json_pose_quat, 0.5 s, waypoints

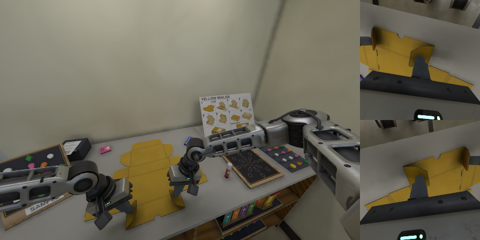R 391 -105 827, 0 33 -94, 1 94 33, 0. L 392 64 827, -1 -34 -94, 0 94 -34, 0. Base. Camera 126 -29 1288, 84 -29 -47, -32 -95 0
{"right": {"position": [0.391, -0.105, 0.827], "rotation": [0.000, -0.005, -0.986, -0.169], "gripper": 0.000}, "left": {"position": [0.392, 0.064, 0.827], "rotation": [0.003, -0.003, -0.985, 0.170], "gripper": 0.000}, "base": [0.000, 0.000, 0.000]}

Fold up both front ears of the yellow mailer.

{"right": {"position": [0.391, -0.105, 0.826], "rotation": [0.000, -0.004, -0.993, -0.119]}, "left": {"position": [0.391, 0.064, 0.826], "rotation": [0.003, -0.002, -0.993, 0.119]}}
